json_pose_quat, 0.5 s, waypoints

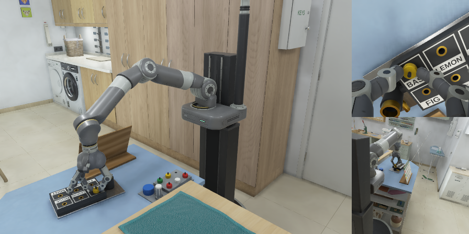R 771 28 68, 0 0 -100, 74 -68 0, 20, tips 0 -24 175, 30 100 175, 0 20 177, -30 100 175. Base. Camera 1181 979 737, -64 -69 -34, -73 68 -1
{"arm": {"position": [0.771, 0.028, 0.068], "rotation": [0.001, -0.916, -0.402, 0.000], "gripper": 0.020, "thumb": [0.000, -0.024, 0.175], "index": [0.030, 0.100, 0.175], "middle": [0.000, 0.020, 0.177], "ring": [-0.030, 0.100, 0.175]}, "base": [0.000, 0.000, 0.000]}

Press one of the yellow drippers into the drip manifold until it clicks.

{"arm": {"position": [0.769, 0.028, 0.047], "rotation": [0.001, -0.916, -0.402, -0.001], "gripper": 0.005, "thumb": [0.000, -0.014, 0.172], "middle": [0.000, 0.006, 0.172]}}
